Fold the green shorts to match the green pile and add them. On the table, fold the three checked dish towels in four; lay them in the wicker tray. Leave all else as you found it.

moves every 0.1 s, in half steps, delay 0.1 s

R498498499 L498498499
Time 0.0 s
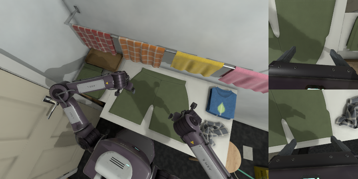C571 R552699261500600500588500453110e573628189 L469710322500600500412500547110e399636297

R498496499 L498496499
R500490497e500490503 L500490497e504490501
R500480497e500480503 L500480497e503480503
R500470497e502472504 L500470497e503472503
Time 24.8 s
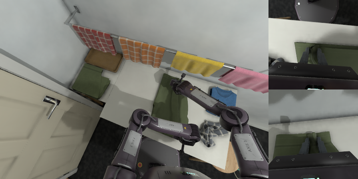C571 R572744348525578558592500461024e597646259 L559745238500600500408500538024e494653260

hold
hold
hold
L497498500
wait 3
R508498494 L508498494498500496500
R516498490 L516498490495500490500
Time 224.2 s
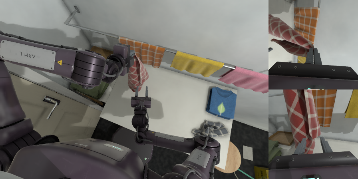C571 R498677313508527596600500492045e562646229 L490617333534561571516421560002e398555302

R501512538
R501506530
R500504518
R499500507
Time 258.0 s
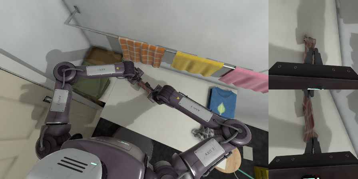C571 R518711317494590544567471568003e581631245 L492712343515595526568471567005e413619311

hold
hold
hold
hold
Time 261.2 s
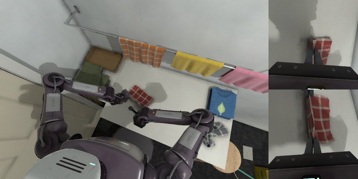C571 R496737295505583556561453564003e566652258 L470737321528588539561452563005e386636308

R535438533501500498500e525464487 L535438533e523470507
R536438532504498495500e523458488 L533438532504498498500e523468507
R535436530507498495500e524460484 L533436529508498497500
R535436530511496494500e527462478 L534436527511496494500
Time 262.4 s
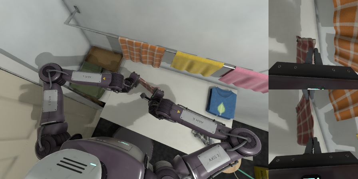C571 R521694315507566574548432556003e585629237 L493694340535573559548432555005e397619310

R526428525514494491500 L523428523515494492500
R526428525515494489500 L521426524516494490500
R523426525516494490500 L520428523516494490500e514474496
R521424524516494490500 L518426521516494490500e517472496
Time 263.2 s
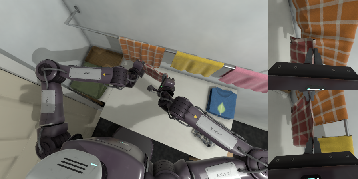C571 R531665326507549587533417544003e589622223 L502665349538554575535417543005e403609309

R498492499501500498500 L497492500
hold
R497498497
hold
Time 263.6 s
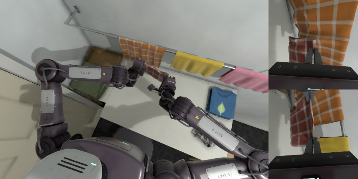C571 R531663327507548588532416543003e590622222 L502664350538553576533416542005e403609309

hold
hold
hold
hold
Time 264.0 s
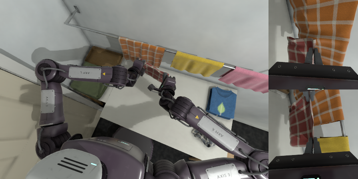C571 R532663327507548588533416543003e590622222 L502664350538553576533416542005e403609309

Le511468491
Le519440482
Le524434476
Le528436471
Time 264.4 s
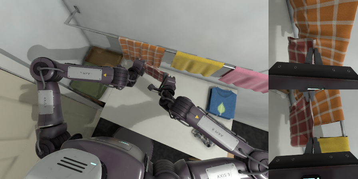C571 R531663327507548588533416543003e589622222 L502664350538553576533416542005e405602307

L497498497e530438468
Le534440464
Le537444461
Le540448458
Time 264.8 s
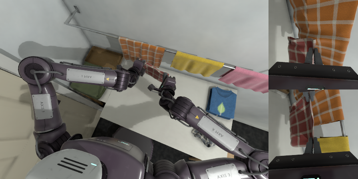C571 R532663327507548588533416543003e589622222 L503664350538553576533416542005e411587299

Le530464468
hold
hold
hold
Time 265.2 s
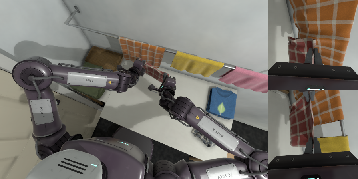C571 R532663327507548588533416543003e589622222 L503663350538553576533416542005e417579292

hold
hold
hold
B500500503
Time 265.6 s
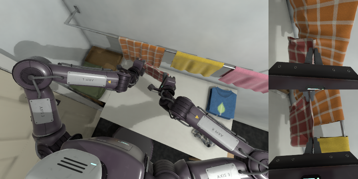C571 R532663327507548588533416543003e589622222 L502664350538553576533416542005e416579293

L496498499 B501502515
B502505532
B503508548
B503509557
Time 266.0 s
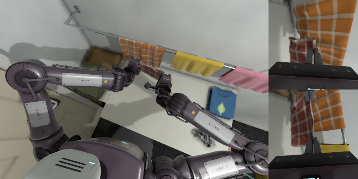C571 R523663332501548588530416545003e588622229 L492663353533553578531416544005e411579291

B503509558
B503508551
B503506538
B501503520
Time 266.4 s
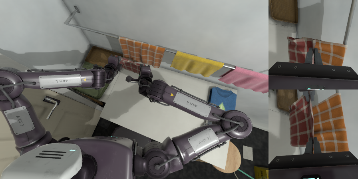C571 R496663344487548587521416549003e578622253 L462664360520553582523416549005e394579284

hold
hold
hold
hold
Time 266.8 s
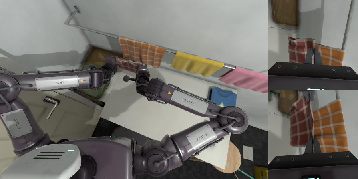C571 R494663344485547587521416550003e576622257 L460663359518553583522416549005e390579282

hold
R494498498
hold
hold
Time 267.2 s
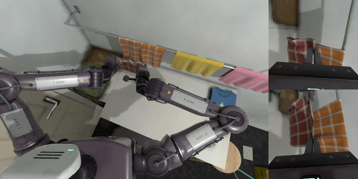C571 R493663345485548587521416550003e576622257 L459664360518553583522416549005e390579283

hold
R497498497
hold
hold
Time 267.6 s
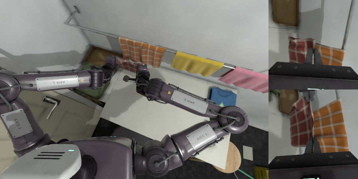C571 R493663345485548587521416550003e576622257 L460664359518553583522416549005e391579283

hold
hold
R498502496 L498502496
R498510496e500514500 L497512497e500516503
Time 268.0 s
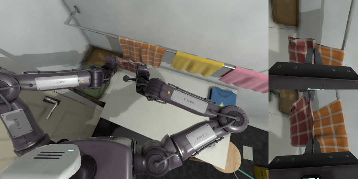C571 R493663345485548587521416550003e576622258 L459664360518553583522416549005e390579283

R498522499e499528502 L497524497e500530503
R498536499e499538502 L498536499e500540503
R497544497e500542500 L497544500e502546504
R498548496e500546500 L497550497e503548505
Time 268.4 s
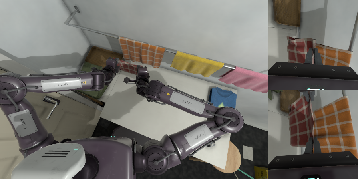C571 R493670345485548587521416550003e576628258 L460671360518553583522416549005e391585283

R498544496e500544500 L497544497e502546504
R498538496e499542502 L497538497e500544503
R497536497e499540502 L497536497e500542503
R497534497e499538502 L497536497e502540501
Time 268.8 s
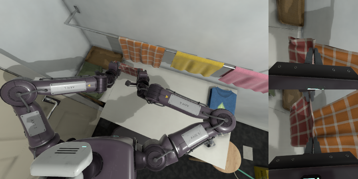C571 R493680344485548587521416550003e576637257 L460681360518553583522416549005e391594283

R498536499e499538502 L497536497e502542501
R498540499e499542502 L497540497e500544503
R498540496e499542502 L498540499e502544504
R498536496e499540502 L498538499e502542501
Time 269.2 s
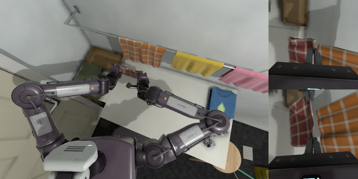C571 R493689345485548587521416550003e576646257 L459690359518553583522416549005e391603283

R497536497e499540502 L497536497e500542500
R497538497e499542502 L497538497e500544503
R498538499e499542502 L497538497e500542503
R500534497e499538502 L498536499e502540501
